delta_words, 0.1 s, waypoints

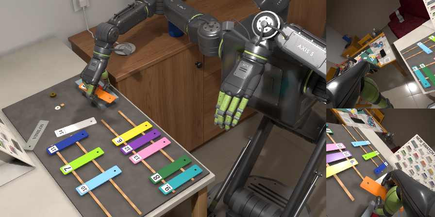R -285 1004 1250, 1 100 1, -57 2 -82, 19, tips 17 22 107, 17 69 108, 6 45 63, -10 42 56, -22 42 51. L 133 754 857, 0 100 0, 67 0 74, 96, tips 15 12 123, 21 -106 124, 4 -106 125, -13 -107 122, -28 -104 102. Base. Camera 1945, -4 65 76, 100 6 0

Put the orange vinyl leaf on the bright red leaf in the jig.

R left 20 down 1 away 72 cw 11 close 15t500504498i501493497m500500500r500499501l501499501 L right 0 tipaway 0
